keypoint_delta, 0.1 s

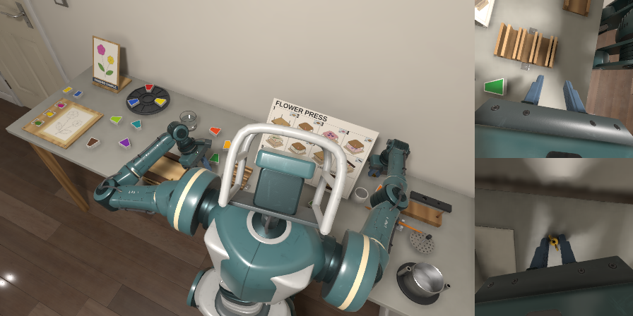R 646 1032 751, 1 99 14, 99 0 -11, 22. L -83 936 665, 44 87 -22, -43 -1 -90, 40. Base. Camera 1046, 3 78 62, 100 -4 0

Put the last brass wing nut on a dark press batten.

R500499500522501497478501502 L500500500 B500500500
